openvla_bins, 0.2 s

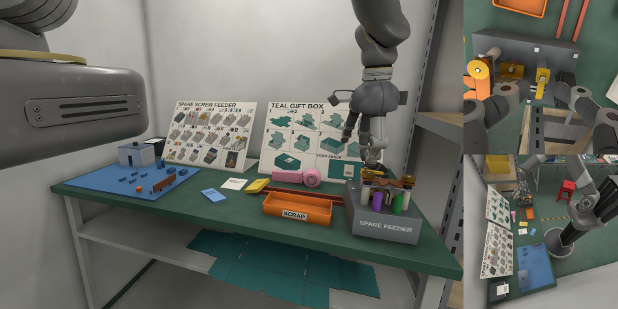R 338 1 593, 6 96 28, 22 -29 93, 25, tips 0 -25 176, 30 124 158, 0 23 178, -30 124 157. Base. Camera 1130, -1 -96 -27

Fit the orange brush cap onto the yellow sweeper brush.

121 117 126 127 127 131 42 128 128 128 128 128 128 128 128 128 128 128 128 128 128 128
